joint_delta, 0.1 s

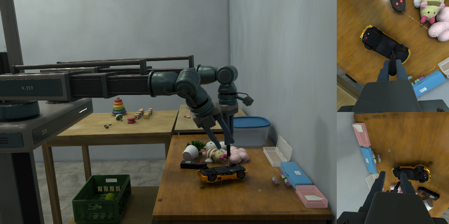R joints 14 104 115 27 -69 75, 757 -244 937, 44 33 -83, -90 15 -42, 34. L joints -21 191 192 0 -90 166, 785 -110 898, 1 0 -100, 57 82 0, 14. Torso joints 647. Camera 673 -1139 1227, -9 97 -20, 99 8 -6

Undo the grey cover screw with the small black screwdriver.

R500500500499499500500 L500501501502496502486 T506
